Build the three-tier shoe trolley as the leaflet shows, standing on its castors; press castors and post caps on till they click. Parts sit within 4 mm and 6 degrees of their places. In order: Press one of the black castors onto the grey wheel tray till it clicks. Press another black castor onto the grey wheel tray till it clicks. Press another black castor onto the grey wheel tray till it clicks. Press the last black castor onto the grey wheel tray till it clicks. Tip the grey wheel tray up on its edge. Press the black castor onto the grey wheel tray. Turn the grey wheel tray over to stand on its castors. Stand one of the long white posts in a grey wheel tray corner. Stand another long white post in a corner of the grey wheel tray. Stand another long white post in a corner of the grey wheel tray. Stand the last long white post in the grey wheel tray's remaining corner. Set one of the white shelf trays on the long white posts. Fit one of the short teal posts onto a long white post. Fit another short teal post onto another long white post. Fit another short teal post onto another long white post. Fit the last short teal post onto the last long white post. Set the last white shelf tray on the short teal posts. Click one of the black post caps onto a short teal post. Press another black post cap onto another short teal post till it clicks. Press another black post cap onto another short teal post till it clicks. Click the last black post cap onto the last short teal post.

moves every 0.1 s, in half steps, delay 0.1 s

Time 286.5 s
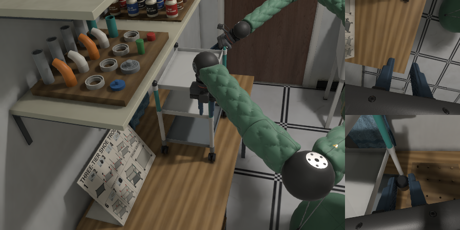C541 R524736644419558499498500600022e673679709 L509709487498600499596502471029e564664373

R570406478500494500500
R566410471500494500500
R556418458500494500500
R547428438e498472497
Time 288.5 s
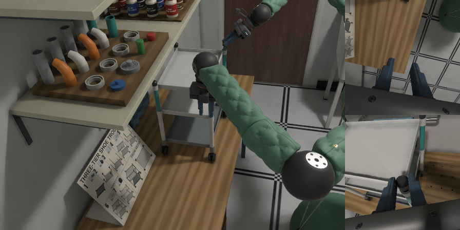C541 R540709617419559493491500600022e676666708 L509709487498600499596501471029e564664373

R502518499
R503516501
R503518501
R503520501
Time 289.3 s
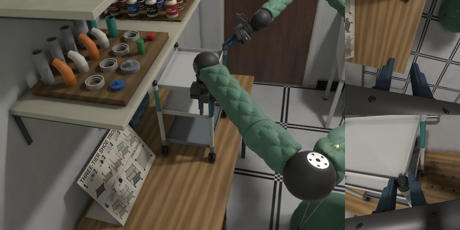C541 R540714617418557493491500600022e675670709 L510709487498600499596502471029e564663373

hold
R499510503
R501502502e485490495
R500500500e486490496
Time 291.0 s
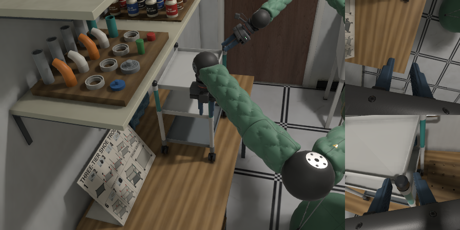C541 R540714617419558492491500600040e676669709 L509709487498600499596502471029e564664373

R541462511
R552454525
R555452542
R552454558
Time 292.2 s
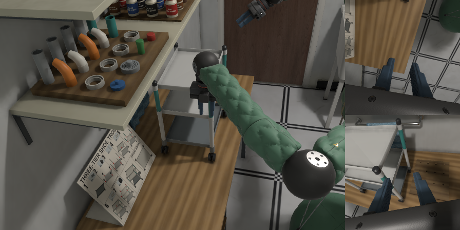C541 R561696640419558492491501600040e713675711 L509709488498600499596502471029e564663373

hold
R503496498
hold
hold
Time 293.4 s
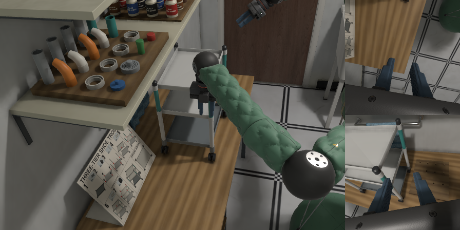C541 R561696641419558492491500600040e713675711 L509709488498600499596502471029e564663373

done
